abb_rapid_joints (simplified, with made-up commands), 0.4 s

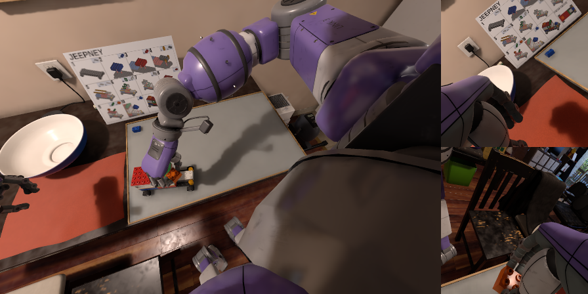R joints 104 45 -104 125 95 -46 -36, 314 -28 177, 1 -1 -100, -29 96 -1, 27, tips 15 24 124, 23 67 125, 7 66 125, -10 43 56. L joints 84 71 -76 99 80 -43 -2, 515 303 176, 0 0 -100, -86 50 0, 24, tips 15 -27 124, 24 -67 126, 7 -66 125, -10 -40 66. Torso joints 466. Base. Head -41 61. Camera 119 -43 586, 37 -32 -87, -66 -75 0
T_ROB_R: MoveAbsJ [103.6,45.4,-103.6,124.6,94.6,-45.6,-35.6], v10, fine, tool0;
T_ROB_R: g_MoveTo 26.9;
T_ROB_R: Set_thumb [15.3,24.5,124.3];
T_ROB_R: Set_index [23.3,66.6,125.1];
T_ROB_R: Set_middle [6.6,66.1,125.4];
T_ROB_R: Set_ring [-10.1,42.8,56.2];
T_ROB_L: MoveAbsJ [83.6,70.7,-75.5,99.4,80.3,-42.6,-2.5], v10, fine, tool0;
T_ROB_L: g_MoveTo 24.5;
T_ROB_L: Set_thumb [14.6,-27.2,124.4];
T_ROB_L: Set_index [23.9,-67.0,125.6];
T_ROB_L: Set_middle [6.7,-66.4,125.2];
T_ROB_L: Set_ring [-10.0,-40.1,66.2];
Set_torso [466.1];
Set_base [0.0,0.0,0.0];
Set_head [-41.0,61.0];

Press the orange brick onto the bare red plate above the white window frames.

T_ROB_R: MoveAbsJ [105.1,41.6,-103.7,123.5,80.4,-41.4,-8.4], v150, fine, tool0;
T_ROB_R: g_MoveTo 12.0;
T_ROB_R: Set_thumb [16.0,38.1,121.3];
T_ROB_R: Set_index [22.8,61.2,124.1];
T_ROB_R: Set_middle [6.3,58.6,122.9];
T_ROB_R: Set_ring [-10.0,42.0,56.8];
T_ROB_L: Set_thumb [14.5,-27.3,124.5];
T_ROB_L: Set_middle [7.3,-67.0,125.2];
Set_base [0.1,0.0,0.0];
